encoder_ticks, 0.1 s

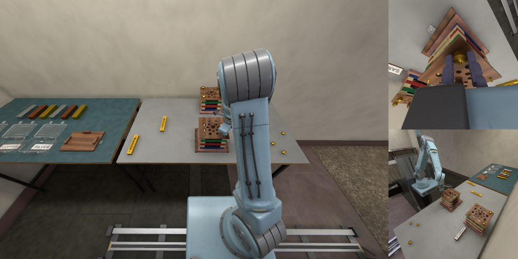R joints -27 29 -34 119 13 46 90, 489 4 159, -1 0 -100, -81 58 1, 24. Torso joints 508. Base. Camera 19 185 713, 66 0 -75, 0 -100 0
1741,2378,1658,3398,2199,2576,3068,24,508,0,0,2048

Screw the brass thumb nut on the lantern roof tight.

1676,2400,1561,3408,2264,2602,3301,15,508,0,0,2048
